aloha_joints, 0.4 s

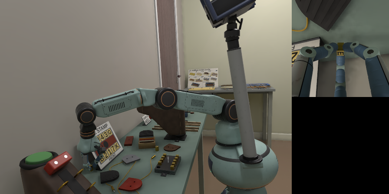R joints -37 60 32 -15 81 1, 575 384 58, 12 -13 -98, 79 62 2, 13, tips 0 -14 146, 12 7 146, -14 9 146. Torso joints 276. Base. Camera 89 1107 485, 27 -95 -17, -96 -26 -8
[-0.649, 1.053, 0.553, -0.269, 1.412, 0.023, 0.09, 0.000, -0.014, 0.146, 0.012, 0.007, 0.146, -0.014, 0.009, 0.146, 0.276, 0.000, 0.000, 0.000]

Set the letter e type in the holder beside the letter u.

[-0.711, 0.781, 1.051, -0.257, 1.248, 0.402, 0.00, 0.000, -0.008, 0.143, 0.004, 0.002, 0.141, -0.007, 0.004, 0.143, 0.276, 0.000, 0.000, 0.000]
